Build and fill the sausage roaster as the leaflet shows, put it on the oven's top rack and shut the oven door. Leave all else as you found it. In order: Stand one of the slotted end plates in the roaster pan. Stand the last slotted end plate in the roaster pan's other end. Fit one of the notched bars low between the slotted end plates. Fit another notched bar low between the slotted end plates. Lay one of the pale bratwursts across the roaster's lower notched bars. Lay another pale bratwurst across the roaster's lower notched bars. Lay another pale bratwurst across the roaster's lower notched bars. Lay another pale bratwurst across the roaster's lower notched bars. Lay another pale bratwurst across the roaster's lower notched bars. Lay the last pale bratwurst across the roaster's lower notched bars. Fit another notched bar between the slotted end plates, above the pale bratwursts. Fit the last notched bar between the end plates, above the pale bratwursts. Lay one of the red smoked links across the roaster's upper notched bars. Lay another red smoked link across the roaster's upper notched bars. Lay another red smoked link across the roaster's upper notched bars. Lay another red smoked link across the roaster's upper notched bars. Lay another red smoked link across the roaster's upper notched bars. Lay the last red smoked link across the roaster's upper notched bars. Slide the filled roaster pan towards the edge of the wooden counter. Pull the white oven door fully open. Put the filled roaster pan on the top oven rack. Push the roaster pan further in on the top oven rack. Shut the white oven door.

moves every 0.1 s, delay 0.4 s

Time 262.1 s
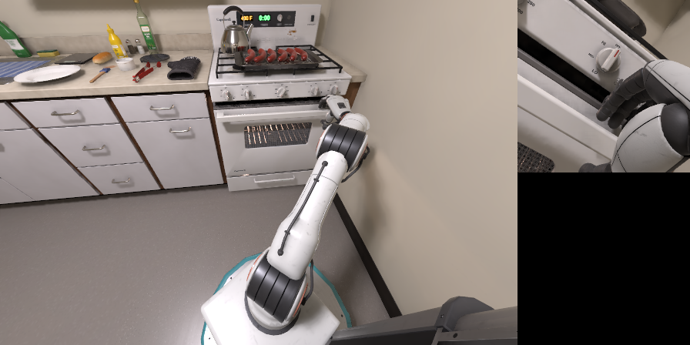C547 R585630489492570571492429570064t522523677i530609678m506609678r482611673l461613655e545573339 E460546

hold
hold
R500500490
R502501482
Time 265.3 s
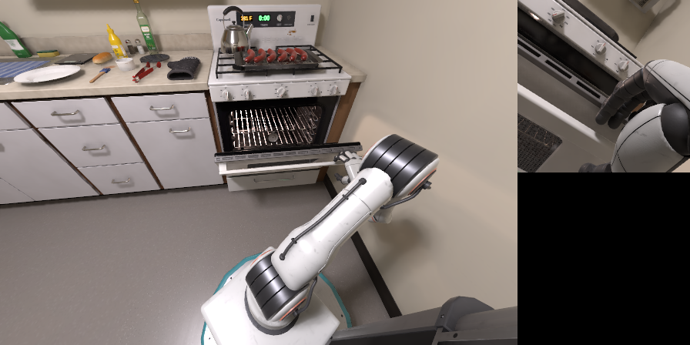C547 R594657410491561579493421560061t522523677i529603678m506609678r482605672l461611656e557559310 E460546

R498478507
R499491502499500499500
hold
hold
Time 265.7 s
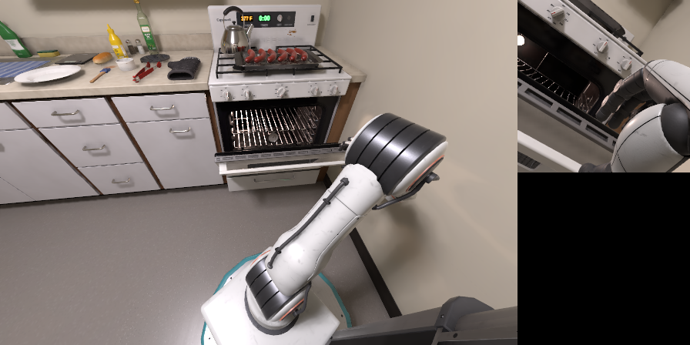C547 R594639411492577564491436576064t522523677i530609678m506609678r482610673l461613655e541545302 E460546

hold
hold
R499500500
R499501500
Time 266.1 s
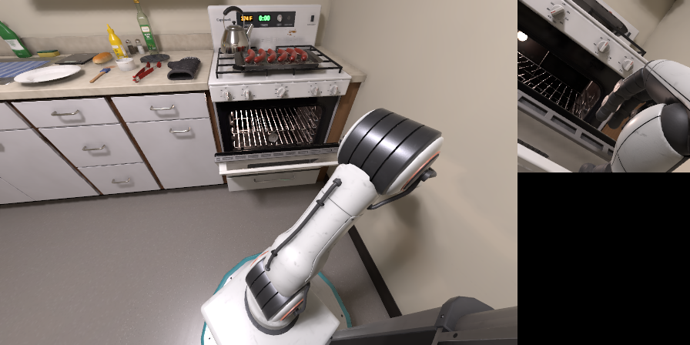C547 R594637412492577563491437577064t522523677i530609678m506609678r482610673l461613655e539545301 E460546

hold
hold
R499499500
hold
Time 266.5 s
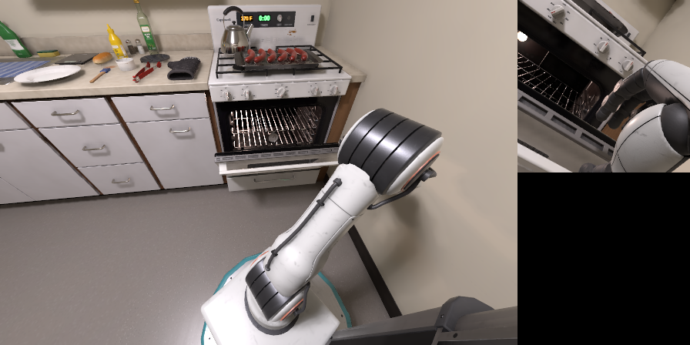C547 R594637412492577563491437577064t522523677i530609678m506609678r482610673l461613655e539545301 E460546

R498500505497500500500t500496500i500504500m500505500r500504500l500504500
R497502514492500499500t500490500i500510500m500510500r500510500l500510500
R496505523487500498500t500486500i500515500m500515500r500515500l500514500
R495506528484500497500t500486500i500514500m500513500r500514500l500512499
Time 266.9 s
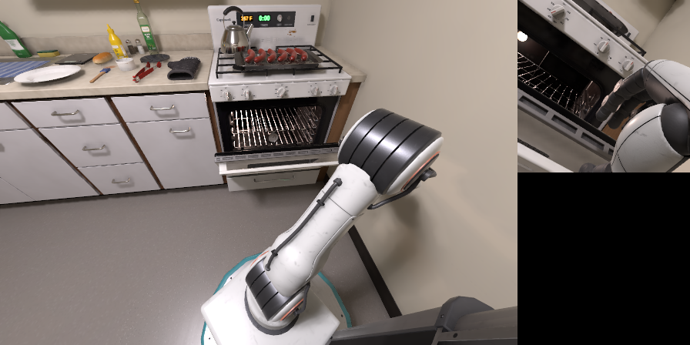C547 R594637412492578563491437577065t522523677i530609678m506609678r482610673l461613655e539545302 E460546

R495506530483500497500
R496507529484501497500
R497511523487501497500
R498518511493501497500
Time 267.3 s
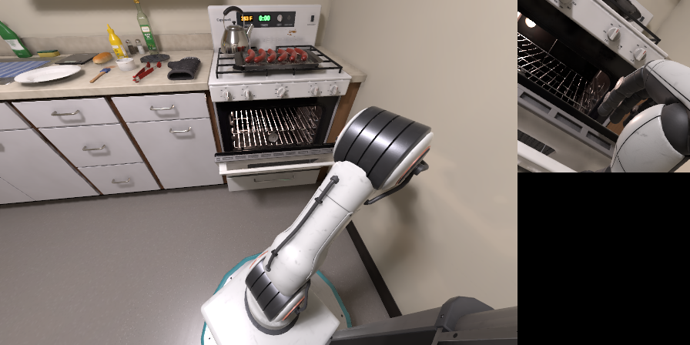C547 R593640421493588548489452587094t521509677i530624678m506624678r482625673l461629654e538546306 E460546

R500523498498500498500
R501524487500500499500
R502526477499501499500r500499500
R503531469497501500500i499494500m500494500
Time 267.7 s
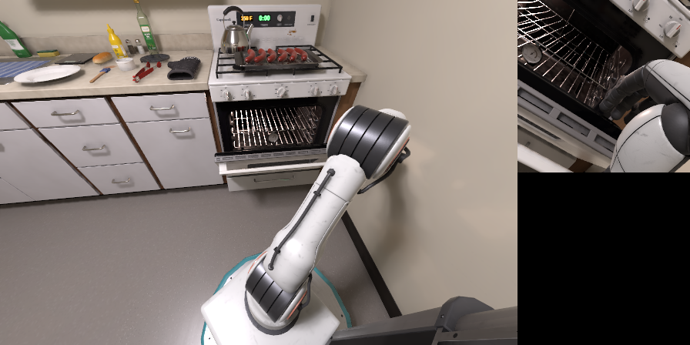C547 R592647429496596529489471595101t521505677i530628678m506627678r482629673l461630654e539549313 E460546

R503532466496500500500i499492500m499493500r500496500
R503533467495500500500i499492500m499492500
R503533468i499493501r500497500
R503533469495500500500i500494501m500494501
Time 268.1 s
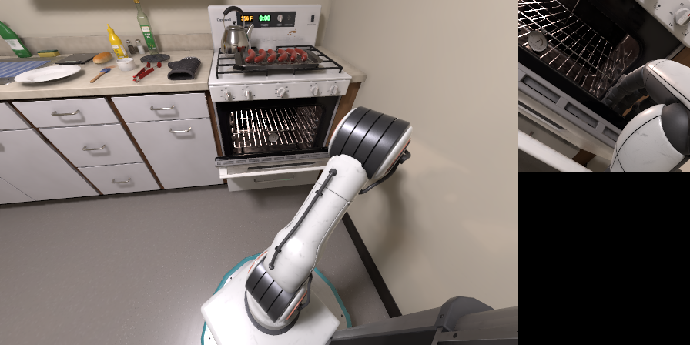C547 R593656422497595530489470595106t521505677i530632678m506632678r482630673l461630654e540549312 E460546

R502534471495500500500i500494501r500501500
R502535472495500500500m500495500
R502535473495500500500
R502536475495500500500m500498500
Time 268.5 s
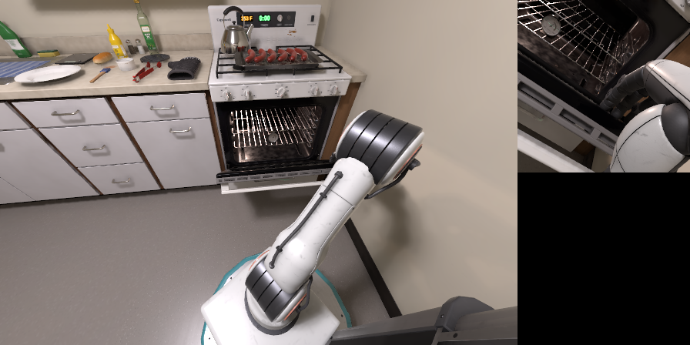C547 R595670407498596527488473596101t521505677i530627678m506627678r482627673l461630654e543550310 E460546

R501536476495500500500i499497500
R501537478i499498500m500502500
R501537479496500499500i500499500m500504500
R501537481496500499500
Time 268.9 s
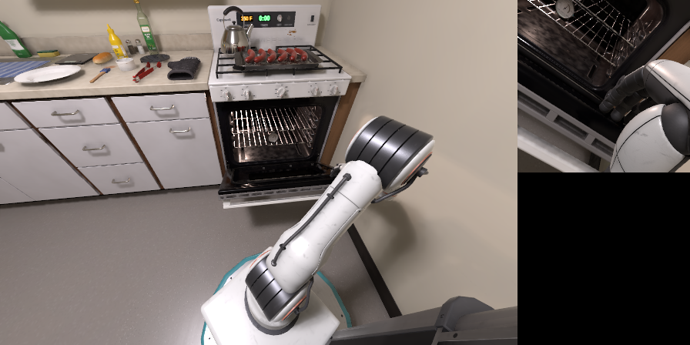C547 R596682397497597524488476596098t521505677i530625678m506624678r482628673l461630654e549553310 E460546

R501538482496501499500i500501500
R501539484496500499500m500504500
R501537486496500499500i500502500
R500533488i501502500m500505500
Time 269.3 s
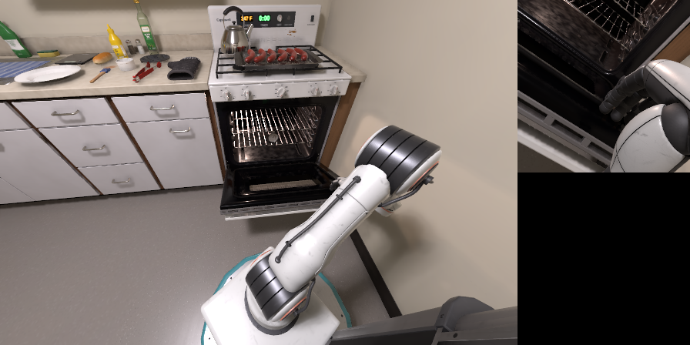C547 R597698388497598520488480597098t521505677i529625678m506625678r482628673l461630654e556559311 E460546

R500522492498500499500i501503500m500505500
R500510497
Rm500499500
Rm500498500
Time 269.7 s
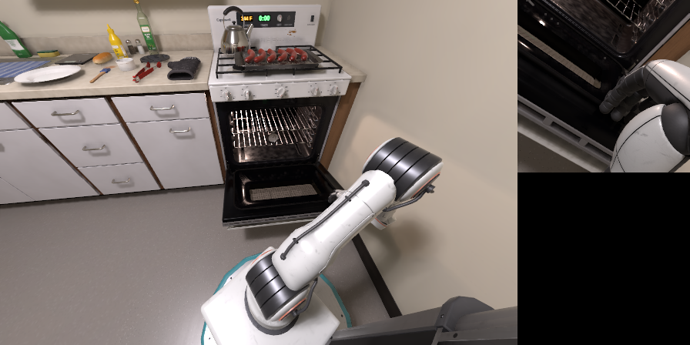C547 R597714381498599516488484598100t521505677i530625678m506627678r482628673l461630654e563567313 E460546

hold
hold
R500481500
R498464500
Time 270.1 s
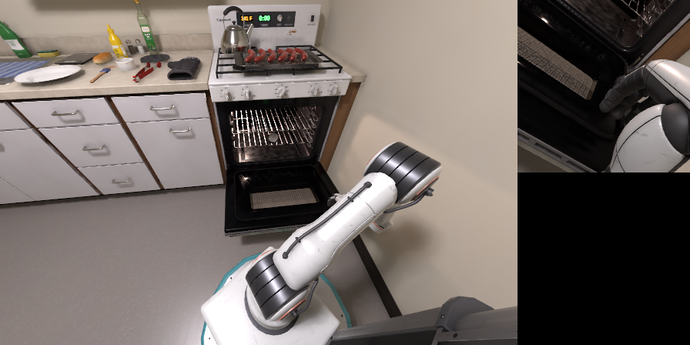C547 R598717381498599515488485598102t521505677i530628678m506629678r482628673l461630654e564568314 E460546

R489460501497502499500
R476470503493504498500
R462486505489505496500
R449500503486506494500
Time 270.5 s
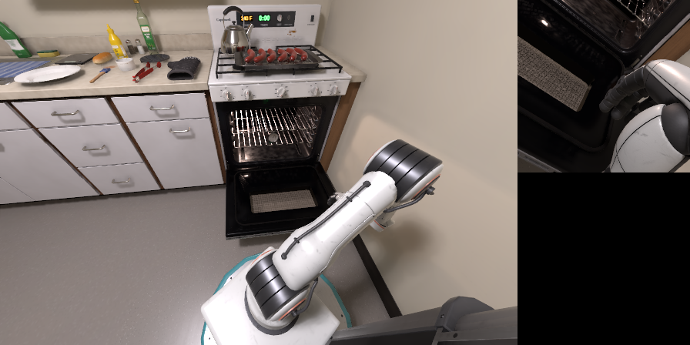C547 R597709381499599515488485598101t521505677i530628678m506628678r482628673l461630654e560563311 E460546

R443506498485506492500
R443504493485505491500
R444501488486504492500
R445499485487503492500
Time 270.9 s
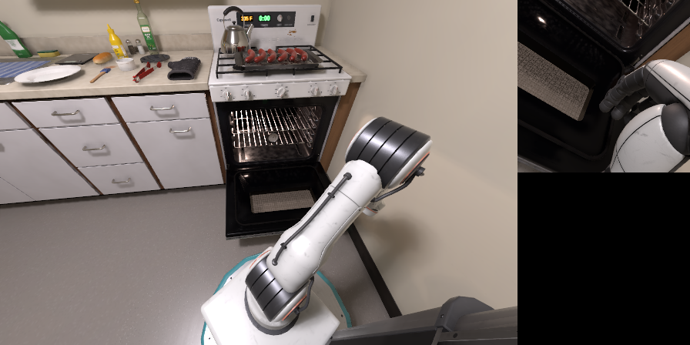C547 R582703381505600500496501600101t521505677i530628678m506628678r482628673l461630654e544551312 E460546

R446497483487502492500
R447496481488502493500
R448495479489501494500
R449495478490501495500
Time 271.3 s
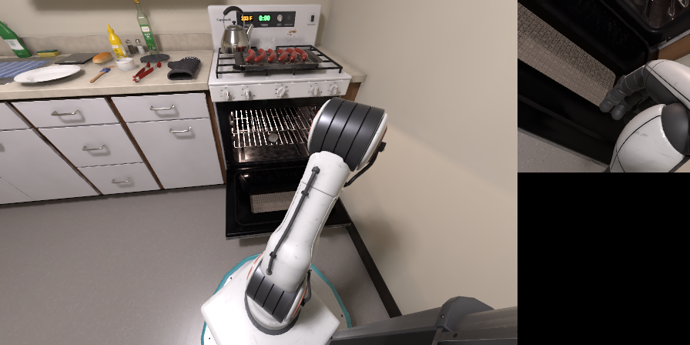C547 R558703376517596477505522597101t521505677i530628678m506628678r482628673l461630654e525544313 E460546

R450494477490502497500
R450493477490502497500
R451493477491501498500
R450492476492501500500
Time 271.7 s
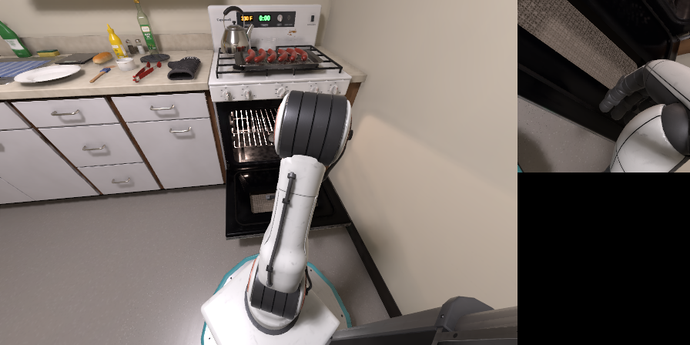C547 R536700366526589462511537592101t521505677i530628678m506628678r482628673l461630654e511540309 E460546

R452492476492502501500
R453492476492502501500
R453491475492502502500
R454491475492502503500
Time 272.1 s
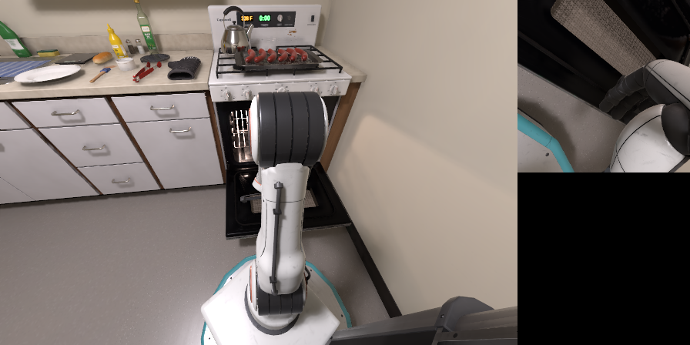C547 R515696355530582451515547587101t521505677i530628678m506628678r482628673l461630654e502538304 E460546

R455491474492502503500
R455491473492502503500
R456491473492502504500
R456491471492502505500
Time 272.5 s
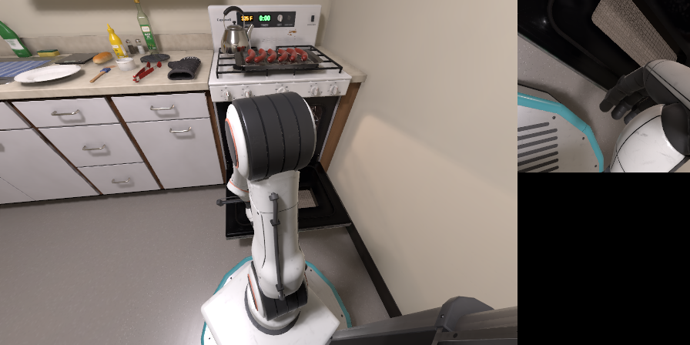C547 R494691343529576442517556581101t521505677i530628678m506628678r482628673l461630654e496537299 E460546

R457490470492502505500
R459490470492502504500
R459489470492503504500
R459489468492503505500
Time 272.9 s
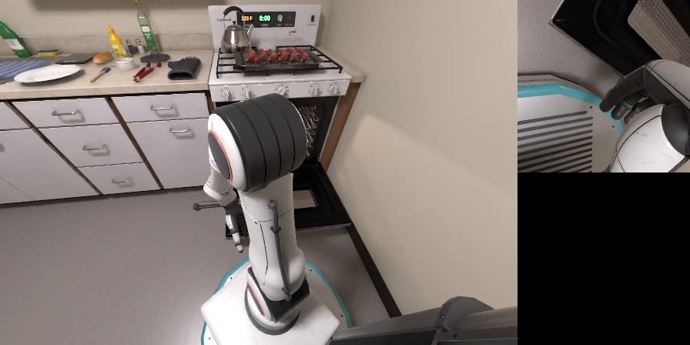C547 R474687329526571434516564575101t521505677i530628678m506628678r482628673l461630654e493536295 E460546

R462488467492502505500
R463487467492502505500
R462486465492502505500
R464486464492502505500
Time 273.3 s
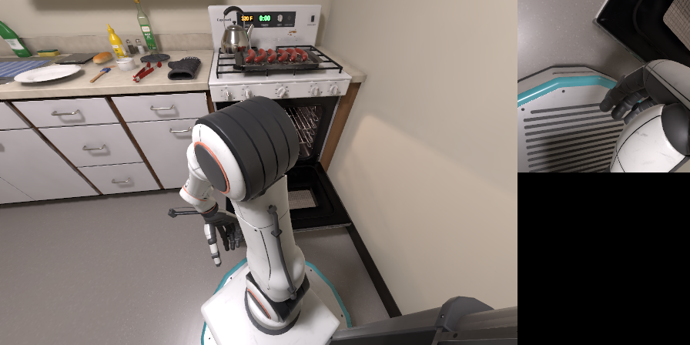C547 R455682314522564427514572568101t521505677i530628678m506628678r482628673l461630654e490536292 E460546

R465485464491502504500
R466485463491502504500
R468484462491502504500
R470483462491501504500
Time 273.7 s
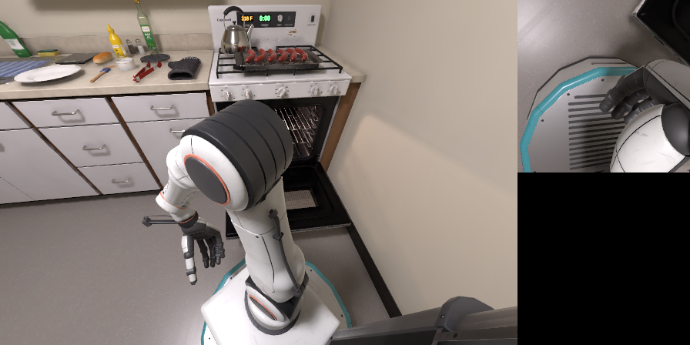C547 R439676297518557420511580560101t521505677i530628678m506628678r482628673l461630654e488536289 E460546

R470482461491501504500
R471482461491502504500
R474481460491502504500
R475480460491501504500
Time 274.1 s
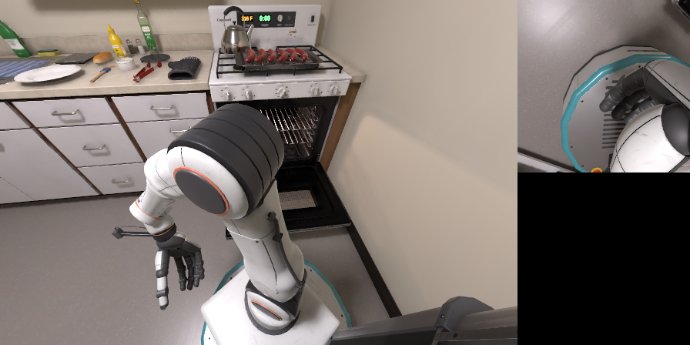C547 R425668278516547413508587549101t521505677i530628678m506628678r482628673l461630654e485536287 E460546

R476478459490501503500
R477478460491501503500
R479478459491501503500
R481477459490501502500
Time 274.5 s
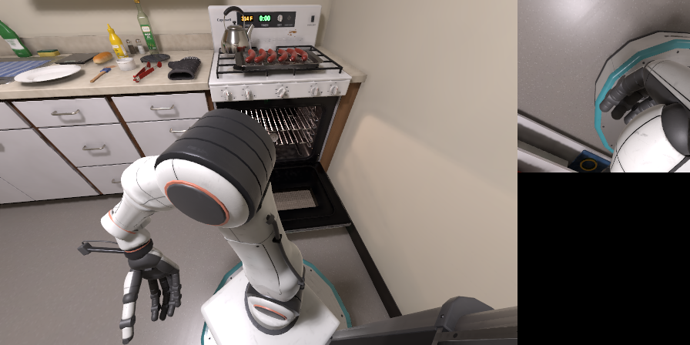C547 R414659259514537408504593537101t521505677i530628678m506628678r482628673l461630654e484537284 E460546

R482476459490501502500
R482475458490501502500
R485474458490501501500
R487473458490501501500
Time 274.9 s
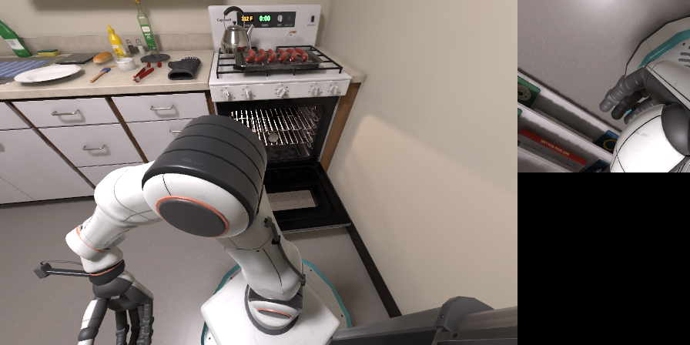C546 R404647236513522403501598522101t521505677i530628678m506628678r482628673l461630654e482537282 E460546

R488473458490501501500
R488472457489501501500
R490471459490501500500
R492469459490500500500
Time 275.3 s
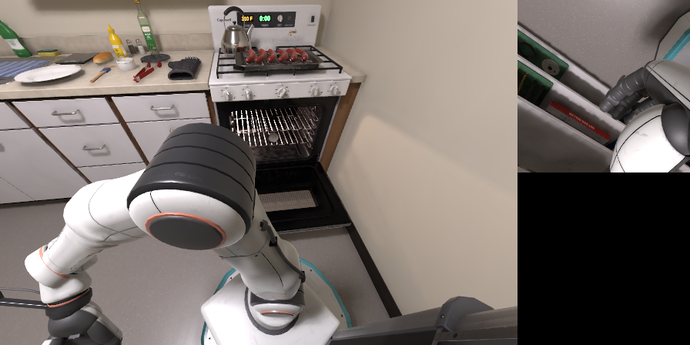C546 R399636219513509401500600510101t521505677i530628678m506628678r482628673l461630654e480537279 E460546

R493469459489500500500
R494469458489500499500
R496469460490501499500
R498467461489501499500
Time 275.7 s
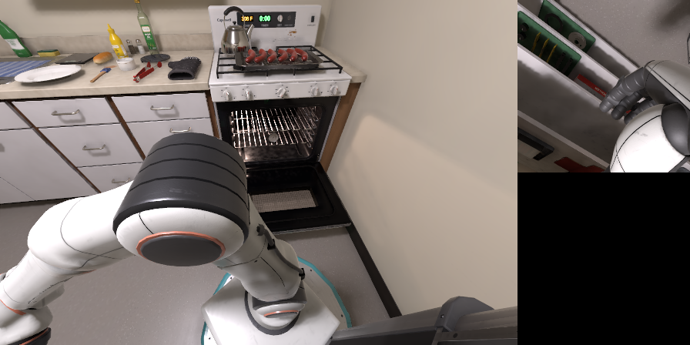C546 R395622199514494401500600494101t521505677i530628678m506628678r482628673l461630654e479538275 E460546

R499466461489500498500
R499467462489499498500
R500472468491500498500
R499479476493500498500
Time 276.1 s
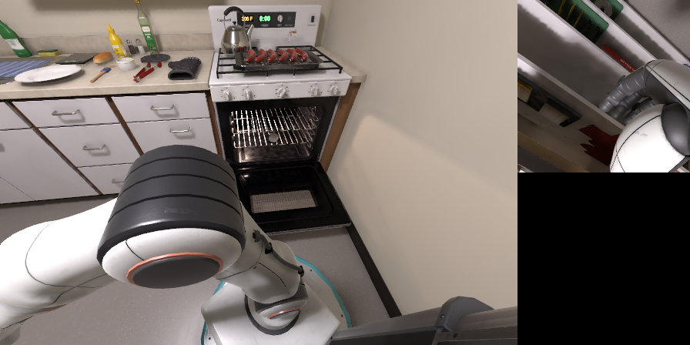C546 R394607180514477404502597477101t521505677i530628678m506628678r482628673l461630654e477539272 E460546

R498488488
hold
hold
hold
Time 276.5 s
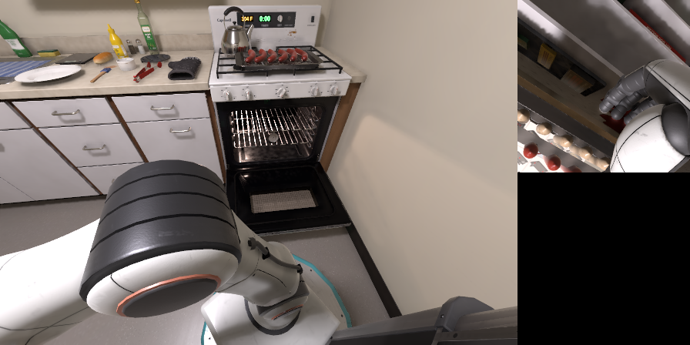C546 R395593164515462409507593463101t521505677i530628678m506628678r482628673l461630654e476539268 E460546

hold
hold
hold
R500499502
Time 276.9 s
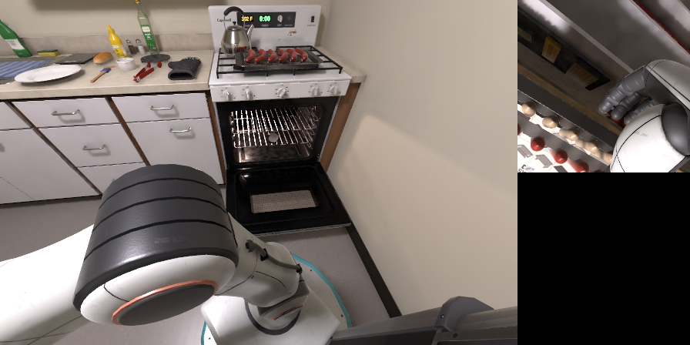C546 R395593164515463408506593463101t521505677i530628678m506628678r482628673l461630654e475540268 E460546

hold
hold
hold
R502501488498501500500
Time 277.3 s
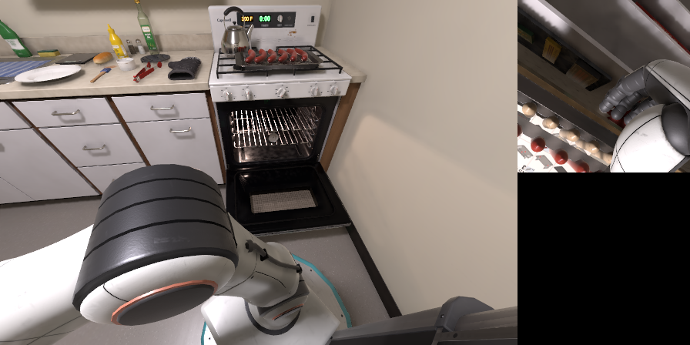C546 R394593165515463408506593463101t521505677i530628678m506628678r482628673l461630654e475540268 E460546

R504502474496501500500
R505503468496500499500
R504504468496500499500
R504503468496501500500
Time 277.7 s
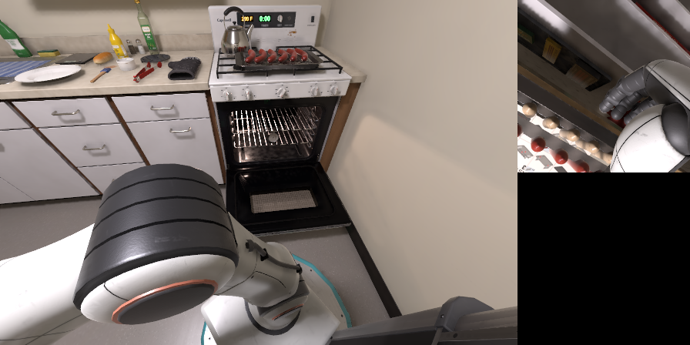C546 R394593163514462409506592462101t521505677i530628678m506628678r482628673l461630654e475540267 E460546

R505503469496501499500
R504501477495501499500
R502500487495501499500
R501499493495501499500
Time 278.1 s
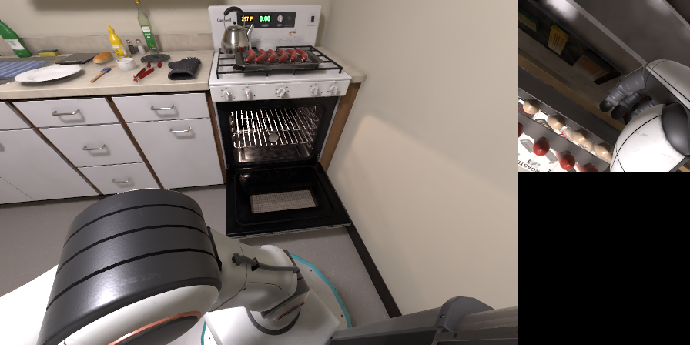C546 R396594148514456412506590456101t521505677i530628678m506628678r482628673l461630654e471542261 E460546

R501498496495501499500
R501497497495500499500
R501494499495500499500
R501491500496500500500
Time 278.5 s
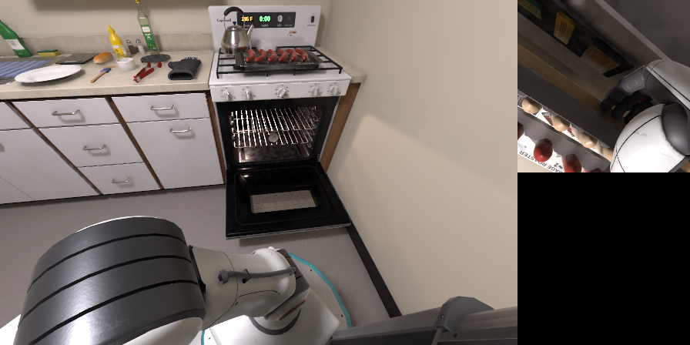C546 R397594141513448415507586449101t521505677i530628678m506628678r482628673l461630654e468545257 E460546

R501489500496500500500
R500488500496500499500
R500486500496500499500
R501486500i499496500m500496501
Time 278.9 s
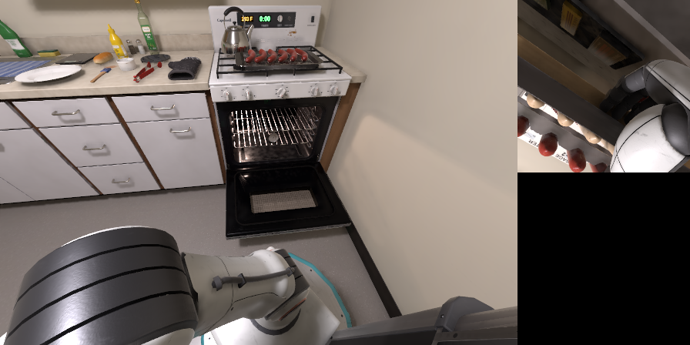C546 R397592140512442419508582443102t521505677i530628678m506628678r482628673l461630654e467545256 E460546

Ri499493501m500493501
Ri499491501m500491501r500496500
Ri499489501m500490501
Ri499488501m500489501r500496500
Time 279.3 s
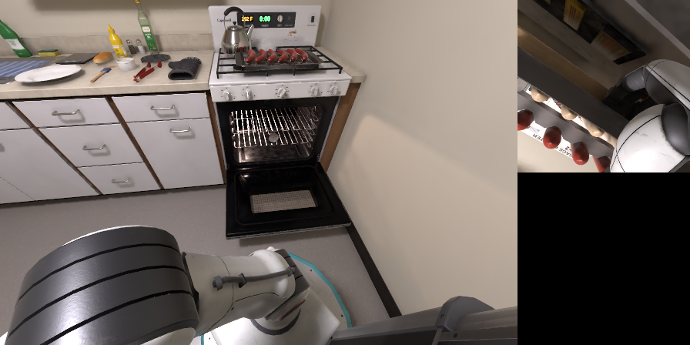C546 R397590140511441420508581441108t521505677i530634677m506634677r482631672l461630654e468545257 E460546

Rt502512500i500500501m500501500r500502500
Rt501514501m500502500
Rt500514501i500501500
Rt501516500r500501501
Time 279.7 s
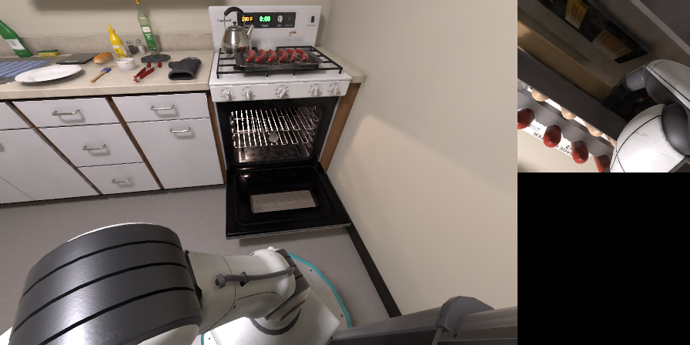C546 R397589140512441420508580441106t521505677i530633677m505633678r482630672l461630654e468545257 E460546

Rt502518498r500494501
Rt502518498r499492501
Rt502518497i500493502m500493501
Rt502517496
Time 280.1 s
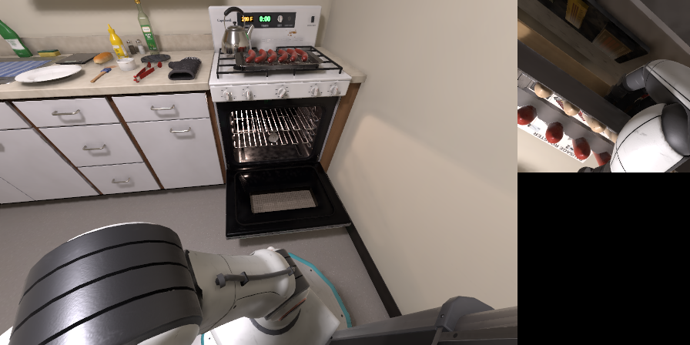C546 R397589140512441420508581441094t523526677i530641676m505641677r482638672l461630654e468545257 E460546

Rt503517495r500493501
Rt503517494
Rt503516493
Rt503516493r500494500
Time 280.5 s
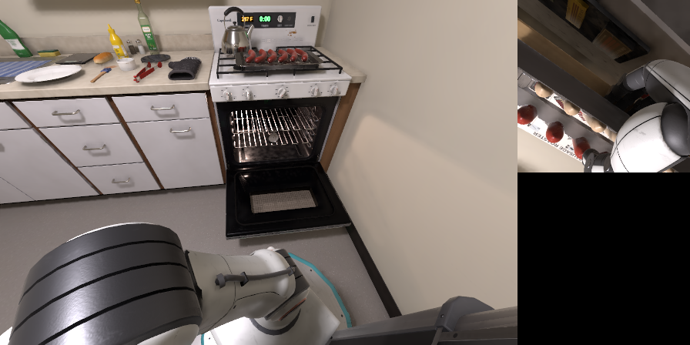C546 R397589140512441420508581441070t526549673i530641677m505641677r481637672l461630654e468545257 E460546

Rt503515492
Rt502515491
Rt502514490i500493501r500495501
Rt502513490
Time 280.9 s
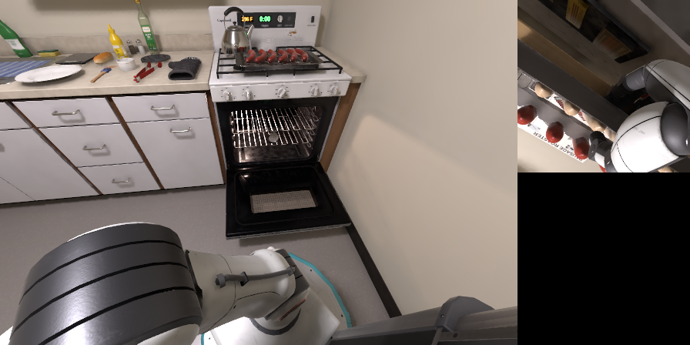C546 R397589140512441420508581441051t529568666i530641677m505641677r482637672l461630654e468545257 E460546

Rt502511492
Rt501509493r500495501
Rt500508495
R500493500495500498500t501510492m500492500r500496501
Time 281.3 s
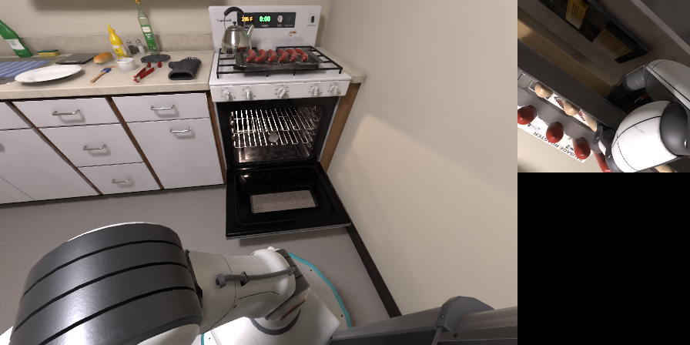C546 R397589140512441420508581441034t532585655i530641677m505641677r482637672l461630654e468545257 E460546

R500488500494500498500t492513492m500493500
R500484501493500498500i499491502
R501481502492499498500i500495501m500494501r500489501
R500481502491500497500
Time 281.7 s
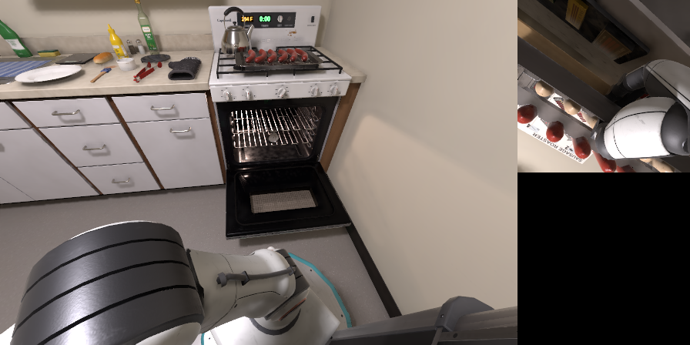C546 R397588140512441420508581441030t533593650i530644676m505644676r482640672l461630654e468545257 E460546

R501481499490500496500
R501486498490500496500
R501490498
R501493499i500493502
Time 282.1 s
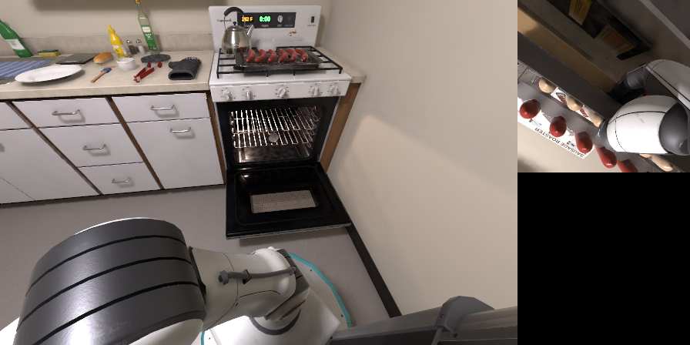C546 R397584141513439421508580440034t526595650i529650674m505651675r481646670l461632653e469544258 E460546

hold
R501492499492500496500r500490502
Rm500492502
hold
